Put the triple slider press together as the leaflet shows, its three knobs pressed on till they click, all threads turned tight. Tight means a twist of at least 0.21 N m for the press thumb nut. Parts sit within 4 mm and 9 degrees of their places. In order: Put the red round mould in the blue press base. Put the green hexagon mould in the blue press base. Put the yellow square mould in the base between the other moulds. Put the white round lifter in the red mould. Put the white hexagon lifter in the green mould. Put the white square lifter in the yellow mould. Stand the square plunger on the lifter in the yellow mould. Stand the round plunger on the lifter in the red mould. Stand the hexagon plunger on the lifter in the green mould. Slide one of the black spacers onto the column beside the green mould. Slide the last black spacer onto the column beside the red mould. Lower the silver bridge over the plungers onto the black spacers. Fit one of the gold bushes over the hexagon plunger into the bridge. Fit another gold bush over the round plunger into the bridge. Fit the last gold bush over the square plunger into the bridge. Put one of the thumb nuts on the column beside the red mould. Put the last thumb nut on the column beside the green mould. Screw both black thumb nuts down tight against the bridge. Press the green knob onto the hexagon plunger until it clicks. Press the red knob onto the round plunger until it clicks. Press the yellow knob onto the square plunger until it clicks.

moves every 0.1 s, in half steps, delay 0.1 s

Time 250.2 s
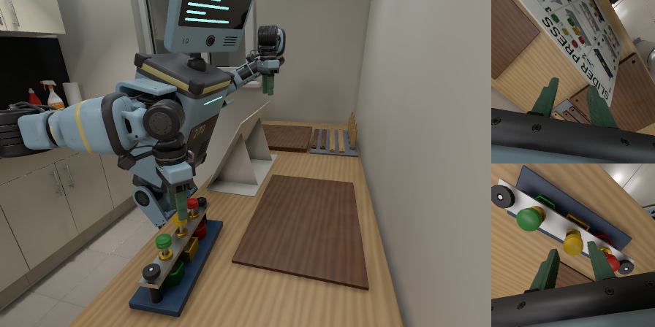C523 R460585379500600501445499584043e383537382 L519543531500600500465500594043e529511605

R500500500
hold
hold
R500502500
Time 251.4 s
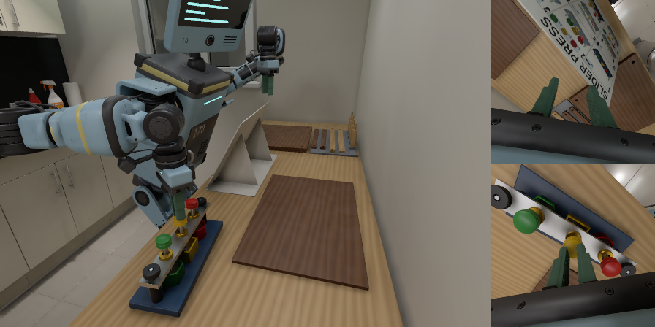C523 R460587379501600500446501584013e382536382 L519543532500600500465501594043e529511605

hold
R500514500
R500498500
R506466500
R516434500500500500540
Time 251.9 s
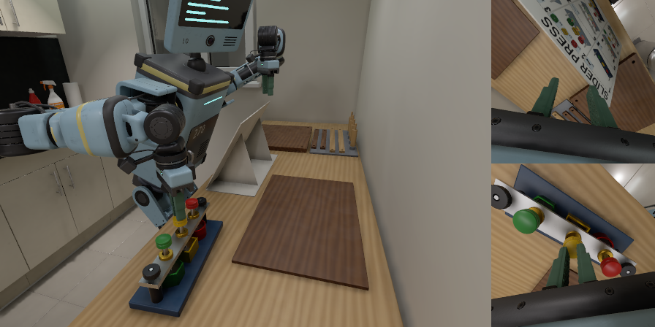C523 R460587379500600501445499584013e382536382 L519543532500600500465500594043e529511605

R531424500500500500540
R543434498500502500540
R540458497500500500540
R530478498500500500540
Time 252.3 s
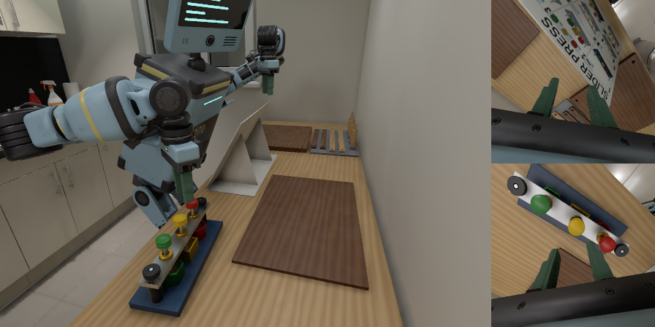C523 R466573379500600501446499584047e391537378 L519542532501600500465500594043e529511605

R516492500500500500540
R503500500500500500534
hold
hold
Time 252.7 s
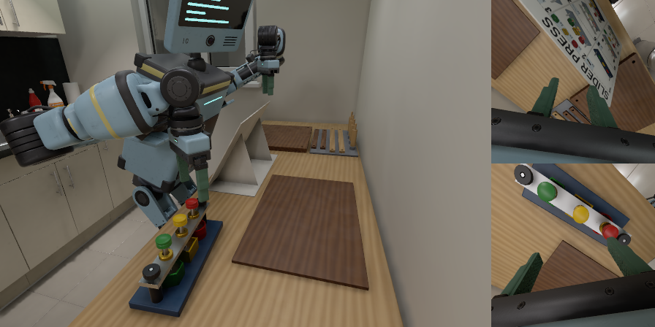C523 R470570379500600501445499584105e396538375 L519543531500600500465500594043e529511605

R500500500
hold
hold
hold
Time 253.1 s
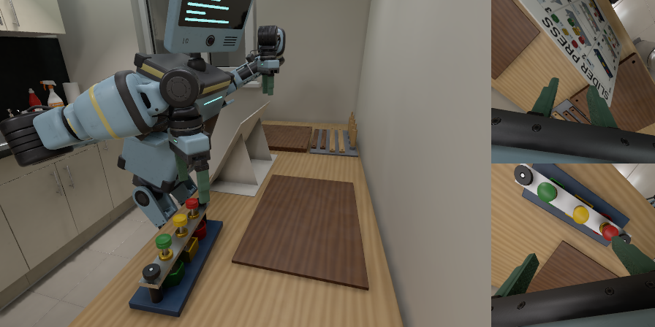C523 R470570379500600501445499584110e396538375 L519543531500600500465500594043e529511605

hold
hold
hold
hold
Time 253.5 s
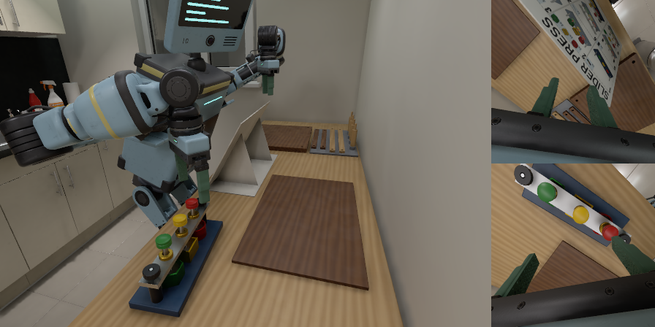C523 R470570379500600501445499584110e396538375 L519543531500600500465500594043e529511605

done
